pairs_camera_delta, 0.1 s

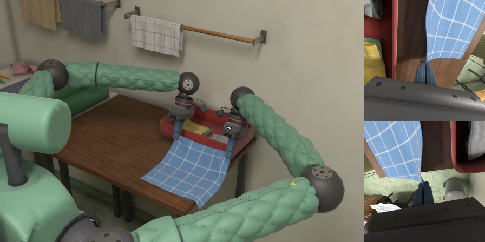R 171 122 1502, -21 96 20, 52 -7 85, 2. L -20 57 1614, -21 96 20, -52 7 -85, 2. Camera 903, 2 -88 -48

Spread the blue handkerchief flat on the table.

R: position x=-3 y=+0 z=-6 rotation rx=+1.2 ry=+0.4 rz=-0.7 grip=+1 | L: position x=-4 y=+0 z=-6 rotation rx=+1.2 ry=+0.4 rz=-0.7 grip=+1
